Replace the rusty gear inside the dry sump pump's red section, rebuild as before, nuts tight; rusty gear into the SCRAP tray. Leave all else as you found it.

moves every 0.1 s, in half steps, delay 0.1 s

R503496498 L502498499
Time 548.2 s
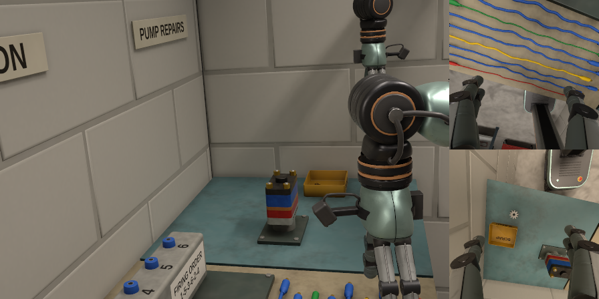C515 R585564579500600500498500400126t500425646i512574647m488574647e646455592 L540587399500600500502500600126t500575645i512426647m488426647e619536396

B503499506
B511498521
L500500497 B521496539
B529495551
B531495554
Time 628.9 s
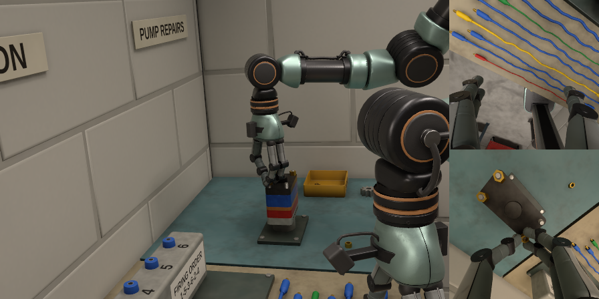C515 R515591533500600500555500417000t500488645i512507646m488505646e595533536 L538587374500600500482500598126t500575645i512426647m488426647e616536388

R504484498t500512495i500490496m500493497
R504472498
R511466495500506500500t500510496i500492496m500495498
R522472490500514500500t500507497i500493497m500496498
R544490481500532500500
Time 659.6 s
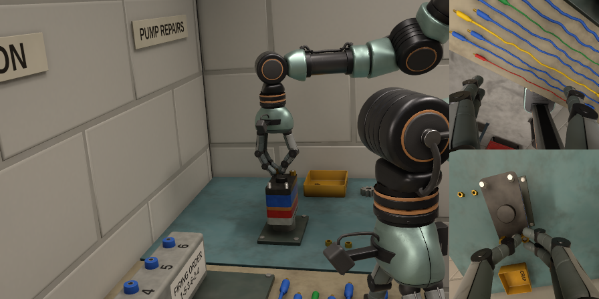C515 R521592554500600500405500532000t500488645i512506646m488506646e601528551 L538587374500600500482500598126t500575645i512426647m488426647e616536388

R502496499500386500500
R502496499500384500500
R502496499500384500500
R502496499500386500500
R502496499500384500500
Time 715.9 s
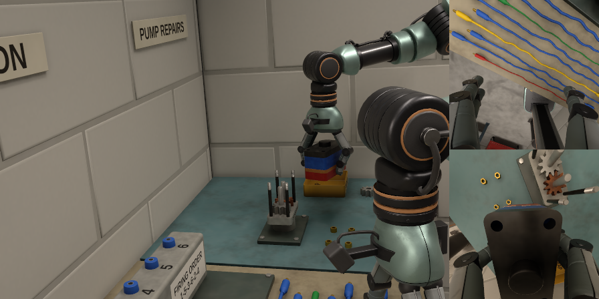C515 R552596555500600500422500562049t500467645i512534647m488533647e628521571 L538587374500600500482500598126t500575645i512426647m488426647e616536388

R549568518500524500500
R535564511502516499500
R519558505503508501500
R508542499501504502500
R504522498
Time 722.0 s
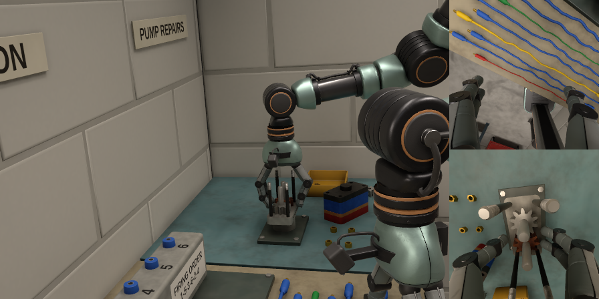C515 R524609545500600500405500532053t500465645i512535647m488535646e602534542 L538587374500600500482500598126t500575645i512426647m488426647e616536388

Rt500507500m500494500
Rt500505501m500497501
Rt500505502m500492499
Rt500505501m500492499
Rt500506501m500492499
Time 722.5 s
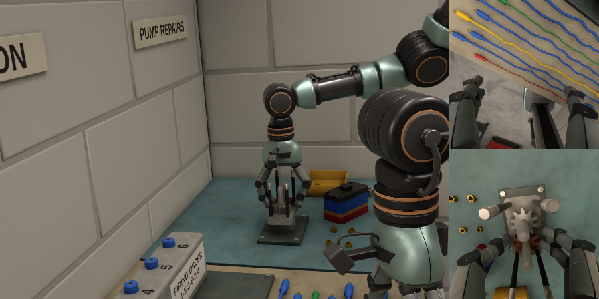C515 R524609545500600500405500532047t500469647i512536646m488530646e602534542 L538587374500600500482500598126t500575645i512426647m488426647e616536388

Rt500508500m500493499
Rt500508499m500492498
Rt500508499m500492498
Rt500508499
Rt500508499
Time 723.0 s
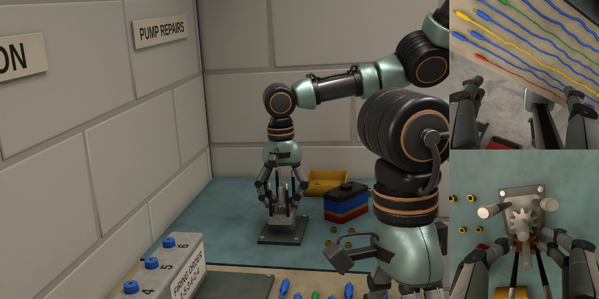C515 R524609545500600500405500532037t500477647i512536646m488526646e602534542 L538587374500600500482500598126t500575645i512426647m488426647e616536388

Rm500492498
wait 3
R500498500
R497498499
hold
hold
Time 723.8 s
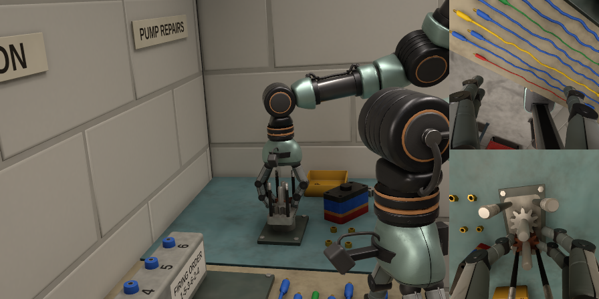C515 R524609545500600500405500532037t500477648i512536646m488526646e602534542 L538587374500600500482500598126t500575645i512426647m488426647e616536388

Rt500511497m500496501
Rt500513496
Rm500496501
Rt500513495
Rt500513495
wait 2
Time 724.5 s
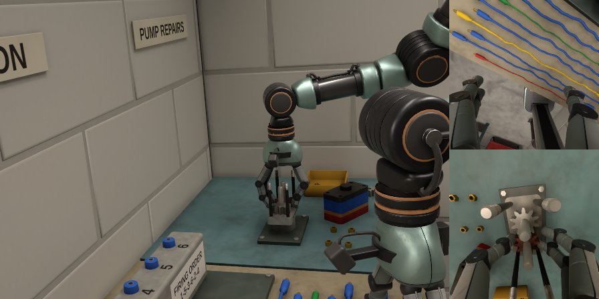C515 R524609545500600500405500532036t500478647i512536646m488527647e602534541 L538587374500600500482500598126t500575645i512426647m488426647e616536388

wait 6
R497490499
R497480499
R497462499t500512495
R496442500
R496430500t500512496
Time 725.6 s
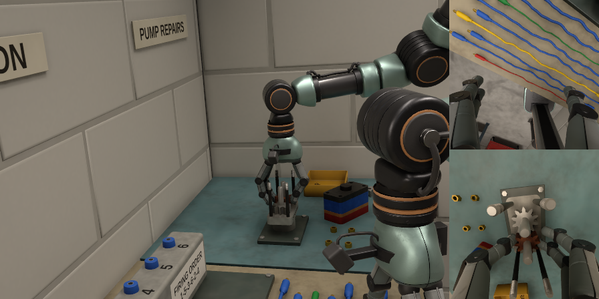C515 R524605545501600500405500532034t500481646i512536646m488528648e603533544 L538587374500600500482500598126t500575645i512426647m488426647e616536388

R496426500t500511496
R496426500
R496430502500502500500
R507448512499510498500
R519468524500520500500
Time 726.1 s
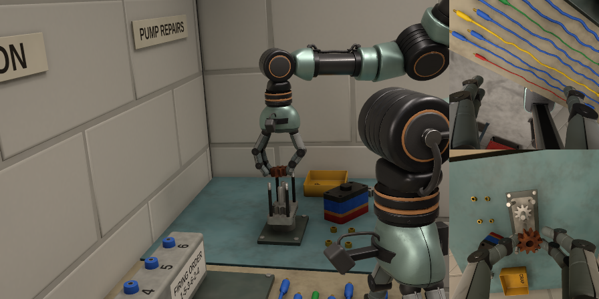C515 R524588545500600500405500532032t500485645i512536646m488531649e603531549 L538587374500600500482500598126t500575645i512426647m488426647e616536388

R533492547500534500500
R542512567500546500500
R553524586500560500500
R559532601500572500500
R563534604500576500500
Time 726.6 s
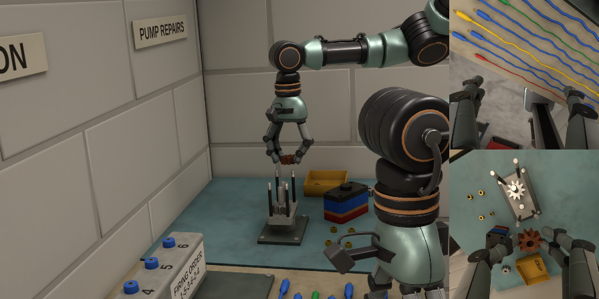C515 R532588560500600500423500564032t500485645i512536646m488531649e612524563 L538587374500600500482500598126t500575645i512426647m488426647e616536388

R562532602501574502500
R563530604501574502500
R564530603500576500500
R560530598500572500500
R554530590502566499500
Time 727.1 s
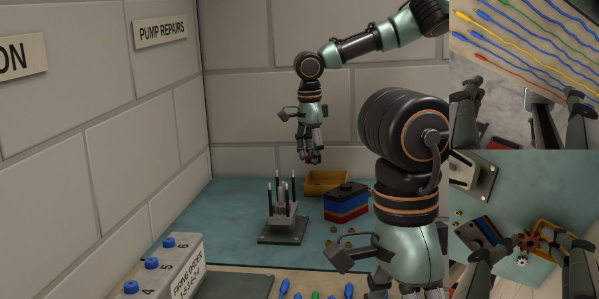C515 R548598588500600499483501599032t500485645i512536646m488531649e622510578 L538587374500600500482500598126t500575645i512426647m488426647e616536388

R544532570502552499500
R532534549501538502500
R519534524501520502500
R510528509502508499500
R504514500
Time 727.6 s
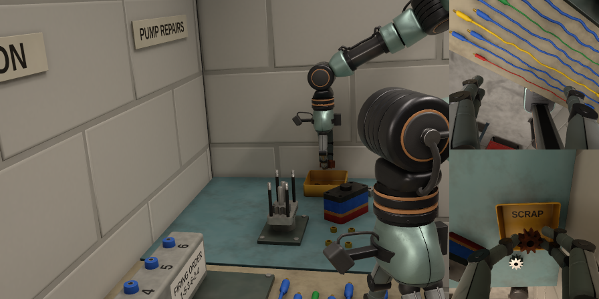C515 R558608605500600499526501597032t500485645i512536646m488532649e623511578 L538587374500600500482500598126t500575645i512426647m488426647e616536388

hold
hold
hold
R502496499
hold
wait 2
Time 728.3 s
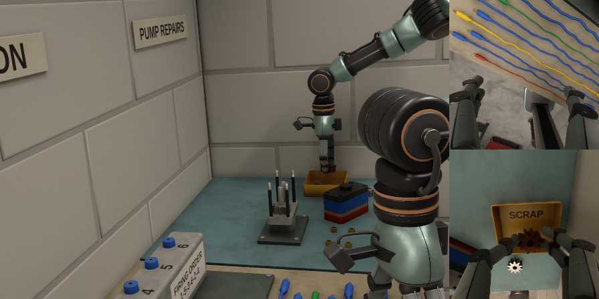C515 R559610606500600500527500596032t500485645i512536646m488532649e622513576 L538587374500600500482500598126t500575645i512426647m488426647e616536388

hold
hold
R504494498
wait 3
R501504502
R500514504
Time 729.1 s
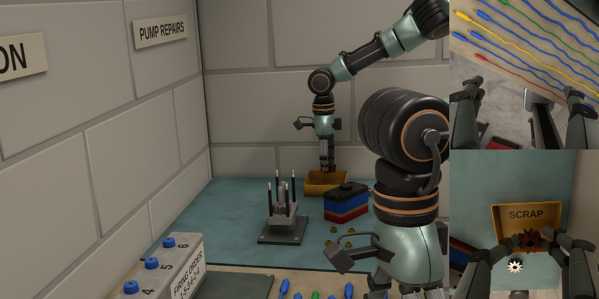C515 R559610606500600500527500596032t500485645i512536646m488532649e622513577 L538587374500600500482500598126t500575645i512426647m488426647e616536388

R500526504
R501536502
R502538499
R503532497
R503522497
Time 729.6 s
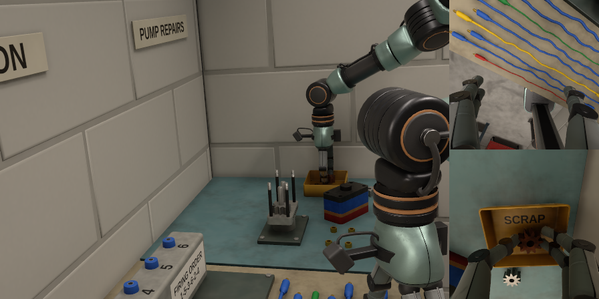C515 R558619607500600500527500596032t500485645i512536646m488532649e616518570 L538587374500600500482500598126t500575645i512426647m488426647e616536388

R504514498
hold
R504500498
hold
hold
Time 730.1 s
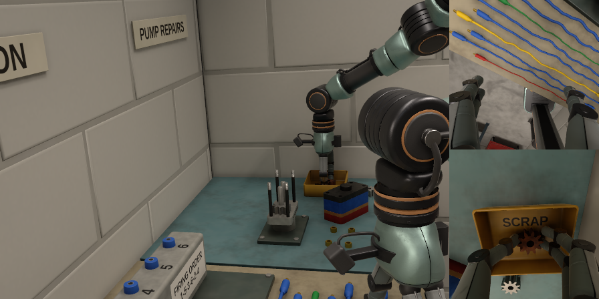C515 R558622607500600500527500596032t500485645i512536646m488531649e613520568 L538587374500600500482500598126t500575645i512426647m488426647e616536388

Rt500505498m500493499
Rt500502499m500498500
Rt500499500i500501500m500501500
R503496497t500498500i500503500m500502500
R504484498t500497500i500504500m500503500
R502470499t500496500i500505500m500504500
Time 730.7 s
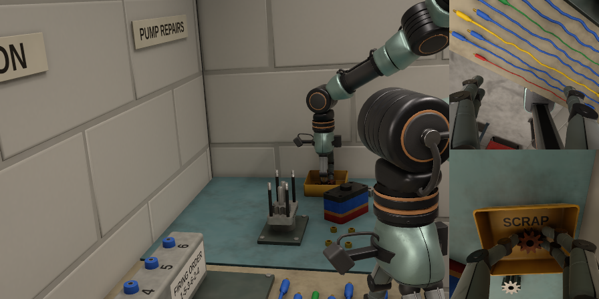C515 R559622607501600500527500596036t500483645i512538646m488534649e613520568 L538587374500600500482500598126t500575645i512426647m488426647e616536388

R502452499t500479500i500510500m500508498
R507444497t500482500i500507500m500503498
R519454488500496500500t500487500i500502500m500500498
R535474474498490501500i500497500m500498499
R555494461498484501500i500494500m500498500
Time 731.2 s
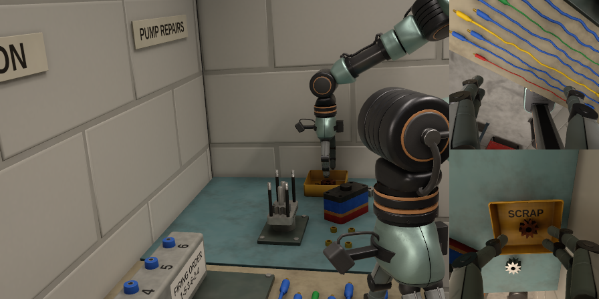C515 R561611605500600501524499597061t500464645i512545647m488538647e623513576 L538587374500600500482500598126t500575645i512426647m488426647e616536388

R572506451500480500500i500493500
R580510443500478500500i500493500
R578510444498480501500
R561508456498484501500
R536504473498490501500
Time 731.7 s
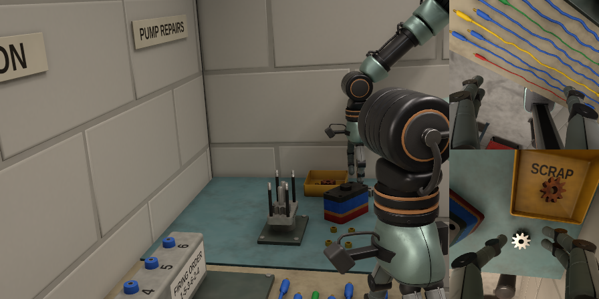C515 R580613592500600500507500600056t500463645i512537647m488536647e637501584 L538587374500600500482500598126t500575645i512426647m488426647e616536388

R517500488
hold
R502498499
hold
hold
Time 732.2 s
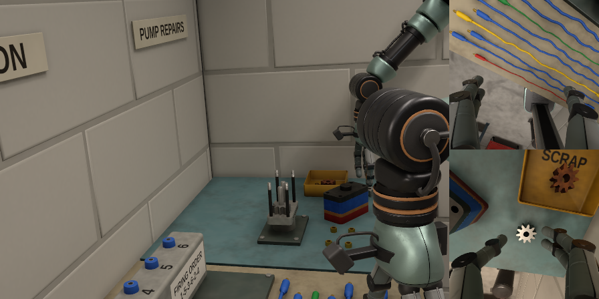C515 R583614590500600500504500600056t500463645i512536647m488536647e639499585 L538587374500600500482500598126t500575645i512426647m488426647e616536388

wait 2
R503506501
R503516501502502499500
R503528501
R503534501500502500500
R502530499
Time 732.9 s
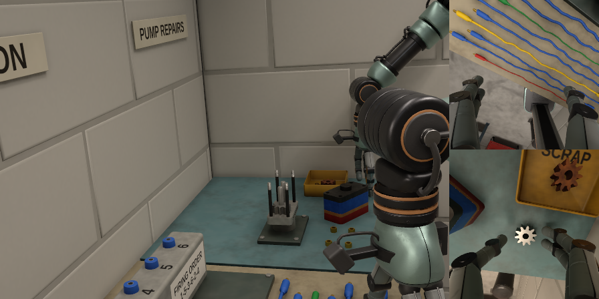C515 R583618590500600500505500600056t500463645i512536647m488536647e640504582 L538587374500600500482500598126t500575645i512426647m488426647e616536388

R502522499
R504510498
hold
R502498499
R502498499
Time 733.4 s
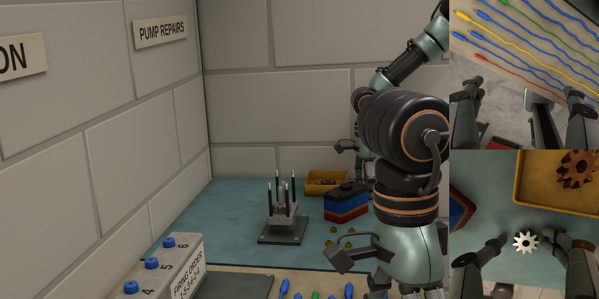C515 R583623590500600500505500600056t500463645i512536647m488536647e641511578 L538587374500600500482500598126t500575645i512426647m488426647e616536388

Rt500507500m500494500
Rt500504501m500497501
Rt500504502m500492499
Rt500504501m500492499
Rt500506501m500492499
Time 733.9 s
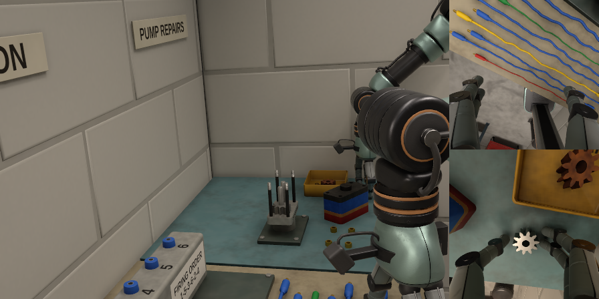C515 R583623590500600500505500600049t500468646i512536647m488532647e641511578 L538587374500600500482500598126t500575645i512426647m488426647e616536388

Rt500507500m500493499
Rt500507500m500492498
Rt500508499m500492498
Rt500508499m500492498
Rt500508499
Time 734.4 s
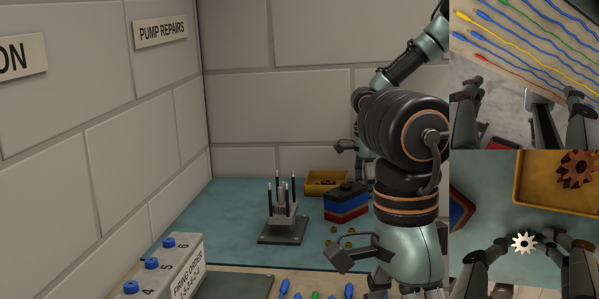C515 R583623590500600500505500600037t500476647i512536647m488524646e641511578 L538587374500600500482500598126t500575645i512426647m488426647e616536388

hold
hold
Rm500491497
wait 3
R502500499
hold
hold
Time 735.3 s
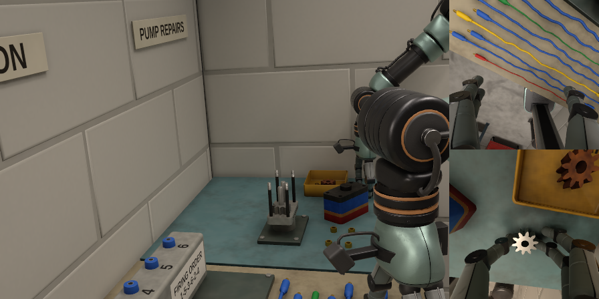C515 R583623590500600500505500600036t500477647i512536647m488524646e641511578 L538587374500600500482500598126t500575645i512426647m488426647e616536388

R502486499
R499470498
R493448494500494500500
R485432485500488500500
R469432468500478500500
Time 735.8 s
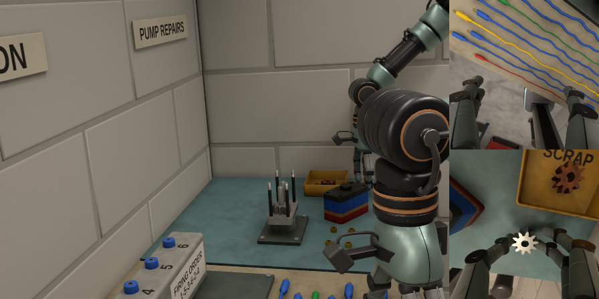C515 R582616590500600500502500600036t500477648i512536647m488524646e640504582 L538587374500600500482500598126t500575645i512426647m488426647e616536388

R450438456500466500500
R436438447500456500500
R426434441500450500500
R423432438500446500500
R420432437500446500500
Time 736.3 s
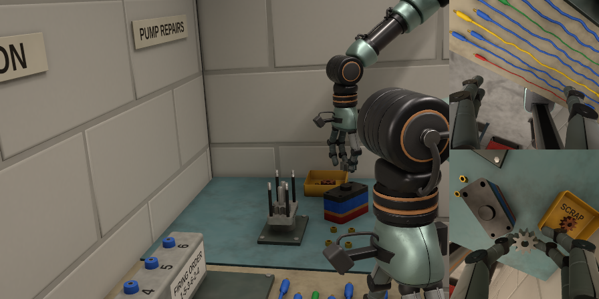C515 R565599577500600500465500594036t500477648i512536647m488524646e631495587 L538587374500600500482500598126t500575645i512426647m488426647e616536388

R422434436500446500500
R420434432498446501500
R415442430498444501500
R416456432500446500500
R416470432500448500500
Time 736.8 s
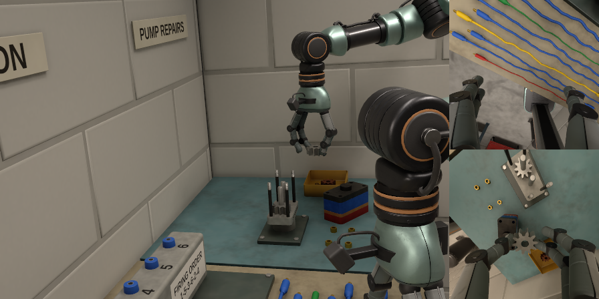C515 R542583559500600499423500564036t500477648i512536647m488524646e622512577 L538587374500600500482500598126t500575645i512426647m488426647e616536388

R422484436500454500500
R437504447501462502500
R454520459503472501500
R477534477503484501500
R492542491501492502500
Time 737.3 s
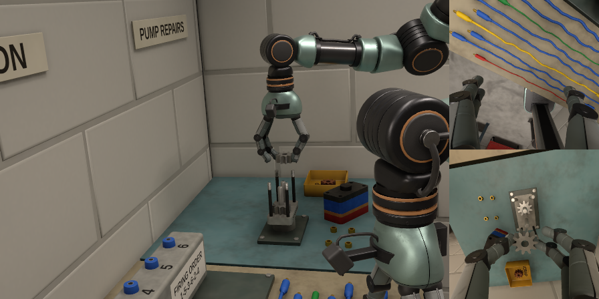C515 R525583545501600500406501534036t500477648i512536647m488524646e605529553 L538587374500600500482500598126t500575645i512426647m488426647e616536388

R502538499
R502528499
R502514499
R502502499500500500500
hold
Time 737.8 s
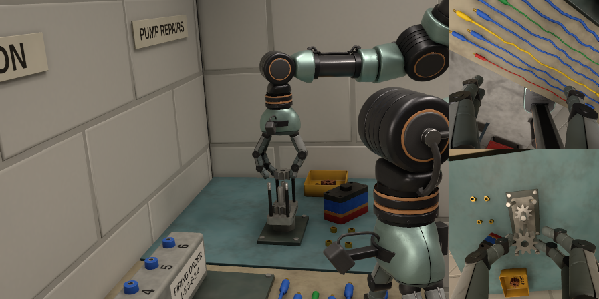C515 R524592545500600500405500532036t500477648i512536647m488524646e604532548 L538587374500600500482500598126t500575645i512426647m488426647e616536388

hold
hold
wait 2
R502500499
R501506502500502500500
R500510500
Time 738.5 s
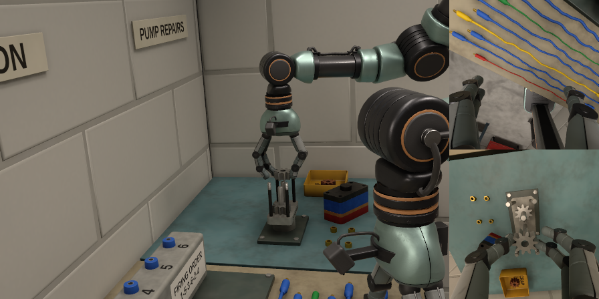C515 R524592545500600500406500533036t500477648i512536647m488524646e604532548 L538587374500600500482500598126t500575645i512426647m488426647e616536388

R502512499
R502510499
R502508499
R502504499
hold
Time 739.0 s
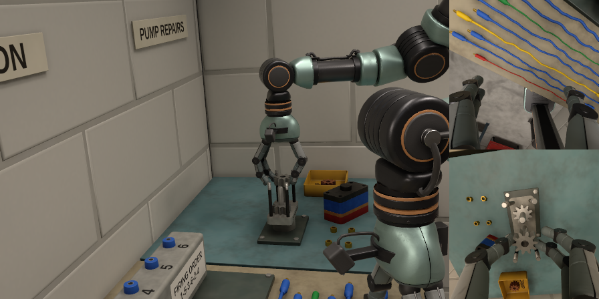C515 R524596545500600500406500533036t500477648i512536647m488524646e603532547 L538587374500600500482500598126t500575645i512426647m488426647e616536388

hold
hold
R502506499
R502516499
R502528499
R502536499
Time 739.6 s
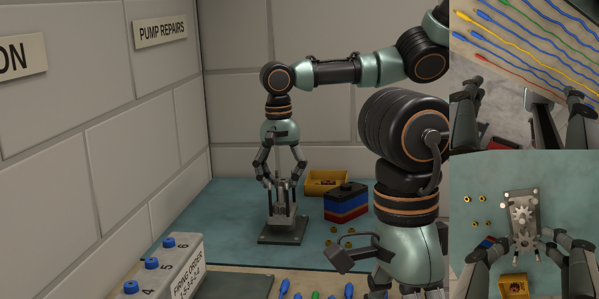C515 R524598545500600500406500533036t500477648i512536647m488524646e603532546 L538587374500600500482500598126t500575645i512426647m488426647e616536388

R502532499
R504524498
R504518498501500502500
R504518500
R503516501
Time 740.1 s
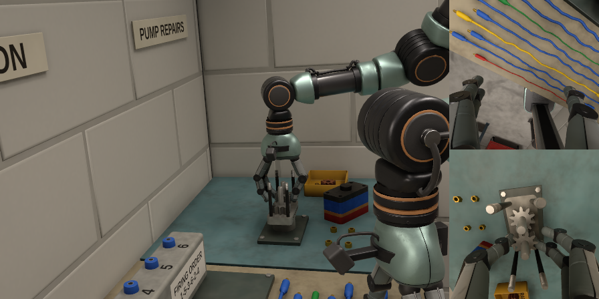C515 R524606545500600500406500533036t500477648i512536647m488524646e602533543 L538587374500600500482500598126t500575645i512426647m488426647e616536388

R502512499
R502506499
hold
hold
hold
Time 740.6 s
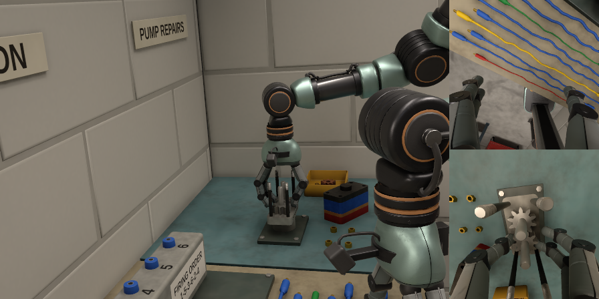C515 R524609545500600500406500533036t500477647i512536647m488524646e602534542 L538587374500600500482500598126t500575645i512426647m488426647e616536388

Rt500505499m500493498
R502502499500498500500t500502500m500498500
Rt500499500i500501500m500501500
R503500501500502500500t500498500i500503500m500502500
R503488501t500496500i500504500m500503500
R502470499t500495500i500505500m500504500
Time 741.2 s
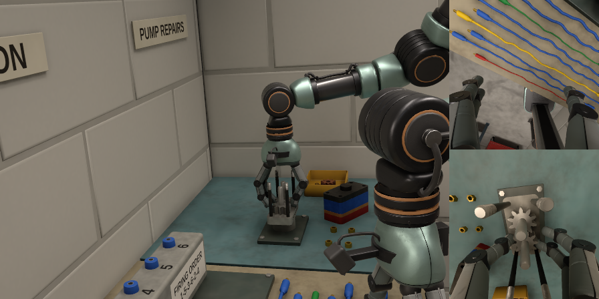C515 R524609545501600500406501533038t500476647i512537647m488526646e601534542 L538587374500600500482500598126t500575645i512426647m488426647e616536388

R502442499t500481498i500511500m500512500
R504422498t500479498i500516500m500517501
R504416498t500485498i500511500m500513500
R504424500t500495499i500503500m500507500
R511442504500502500500i500497500
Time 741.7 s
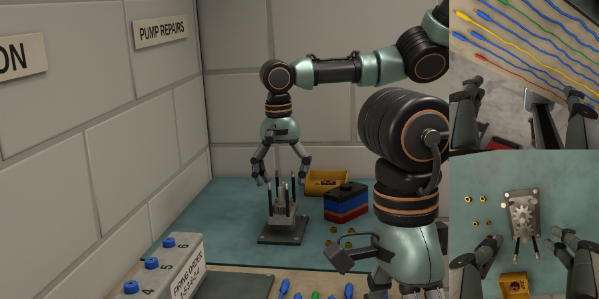C515 R524594545500600500406500533075t500455646i512552647m488541647e603532547 L538587374500600500482500598126t500575645i512426647m488426647e616536388

R523464507500508500500i500495500
R546484515500516500500i500494500m500501500
R569498522500526500500i500494500
R592512532500536500500
R606522539498540501500
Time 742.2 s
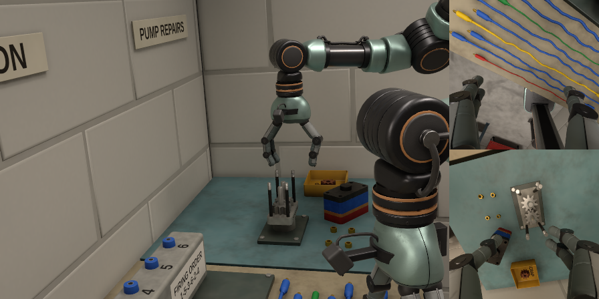C515 R535586549500600501412500547073t500455645i512546647m488544646e617526563 L538587374500600500482500598126t500575645i512426647m488426647e616536388

R609528540498542501500
R598528534500538500500
R578534525499532498500
R557538515499522498500
R532536508500512500500
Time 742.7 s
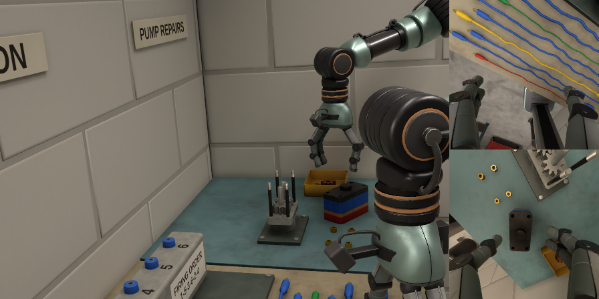C515 R559594558500600500431500572072t500455645i512544647m488544646e631511578 L538587374500600500482500598126t500575645i512426647m488426647e616536388

R517532504500506500500
R507516501
hold
R502498499
hold
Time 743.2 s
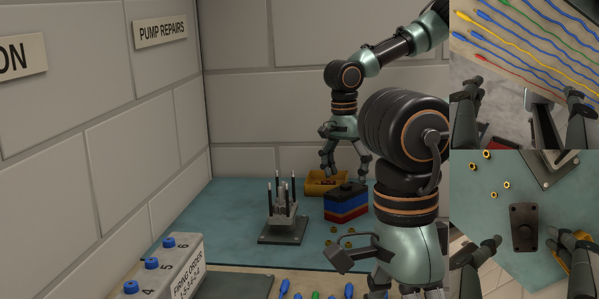C515 R563601559500600500436500576072t500455645i512544647m488544646e635513577 L538587374500600500482500598126t500575645i512426647m488426647e616536388

hold
hold
hold
R502510499
R500526500
R500550500
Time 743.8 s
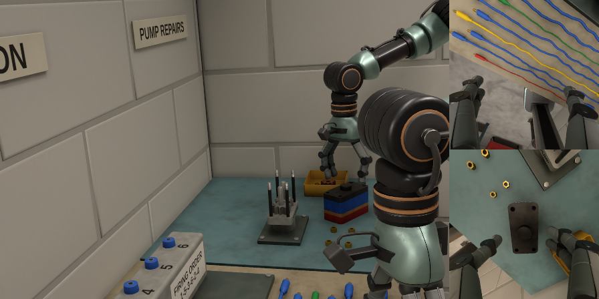C515 R563603559500600500435500576072t500455645i512544647m488544646e635514576 L538587374500600500482500598126t500575645i512426647m488426647e616536388

R503570501
R504574498
R503566497
R502548499
R502532499
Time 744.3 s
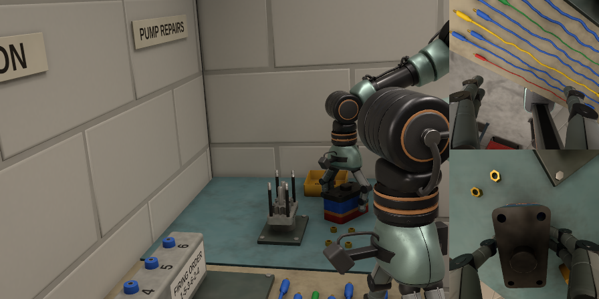C515 R562621559501600500435501576072t500455645i512544647m488544646e635528564 L538587374500600500482500598126t500575645i512426647m488426647e616536388

hold
R504502498
hold
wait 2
Ri500499500
hold
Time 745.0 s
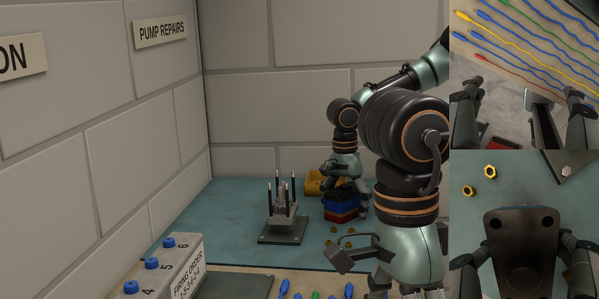C515 R563623559500600500435500576073t500455645i512544647m488544646e634530561 L538587374500600500482500598126t500575645i512426647m488426647e616536388

hold
Rt500505500i500495500m500495500
hold
Rt500505500i500495500m500495500
Rt500505500i500495500m500495500
Rt500505500i500495500m500495500
Rt500505500i500495500m500495500
Rt500505500i500495500m500495500
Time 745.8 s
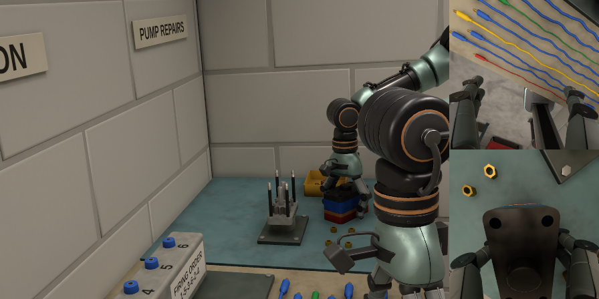C515 R563623560500600500435500576059t500462645i512540647m488537646e634530561 L538587374500600500482500598126t500575645i512426647m488426647e616536388

Rt500501500i500495500m500495500
Ri500495500m500501500
Rt500499500i500495500
Rt500501500i500499500m500499500
Rt500516497i500489498m500487498
Rt500531490i500478495m500475494
Rt500541482i500468490m500468489
Rt500539483
Rt500540482i500468489m500467489
Ri500468490
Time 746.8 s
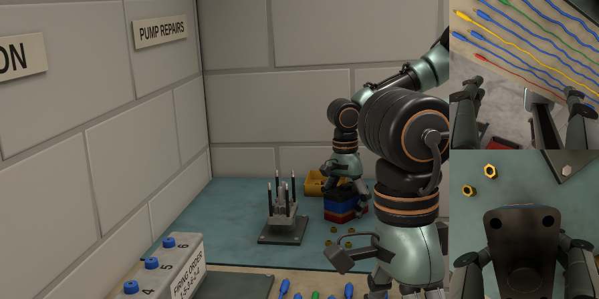C515 R563624559500600500435500576049t500467645i512533646m488533646e634530561 L538587374500600500482500598126t500575645i512426647m488426647e616536388

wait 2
R500490500
R500480500
R499460498
R497436497501498502500
R489408490500492500500
R476398484500484500500
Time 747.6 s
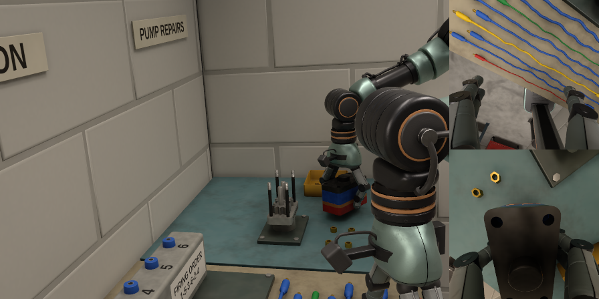C515 R562616560500600500435500576049t500467645i512533646m488533646e635527565 L538587374500600500482500598126t500575645i512426647m488426647e616536388

R458398479500476500500
R445404474500472500500
R434406470498468501500
R431412467500464500500
R425426463500464500500
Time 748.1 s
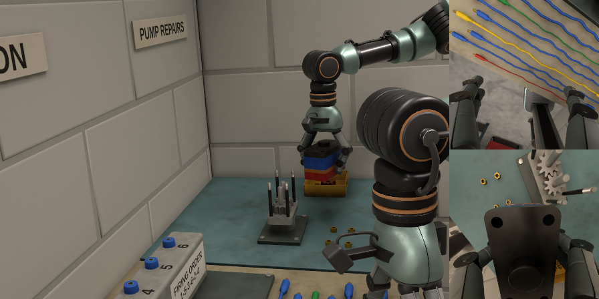C515 R548592554500600500418500557049t500467645i512533646m488533646e627521571 L538587374500600500482500598126t500575645i512426647m488426647e616536388

R417440460500464500500
R418460462501468502500
R426476465501474502500
R443494470500480500500
R464504478501486502500
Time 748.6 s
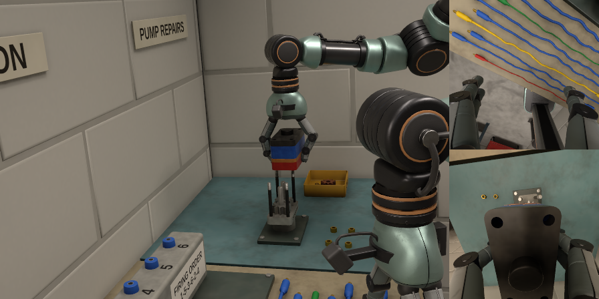C515 R526583544501600500405501531049t500467645i512533646m488533646e607529554 L538587374500600500482500598126t500575645i512426647m488426647e616536388

R484512487501492502500
R496510495
R504502498
hold
hold
